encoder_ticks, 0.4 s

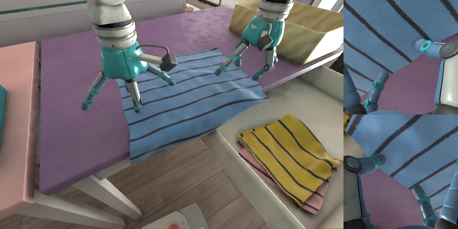R joints 41 67 -57 106 72 -78 47, 404 -356 835, -1 1 -100, 100 -2 -1, 56, tips 0 -35 123, 96 0 109, 0 35 123, -92 0 112. L joints 75 9 -82 75 74 -79 84, 409 -40 836, 1 1 -100, -100 -4 -1, 56, tips 0 34 123, 96 0 108, 0 -35 123, -96 0 108. Torso joints 481. Base. Head -22 50. Camera 148 -29 1070, 60 -24 -77, -37 -93 0
2515,2811,1403,3258,2863,1159,2585,56,0,-35,123,96,0,109,0,35,123,-92,0,112,2901,2153,1113,2906,2893,1152,3003,56,0,34,123,96,0,108,0,-35,123,-96,0,108,481,0,0,2048,1799,2617

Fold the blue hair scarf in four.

2511,2805,1400,3250,2856,1165,2581,57,0,-35,123,96,0,109,0,36,123,-95,0,109,2895,2151,1109,2901,2887,1158,3002,56,0,34,123,96,0,108,0,-35,123,-96,0,108,481,0,0,2048,1799,2616
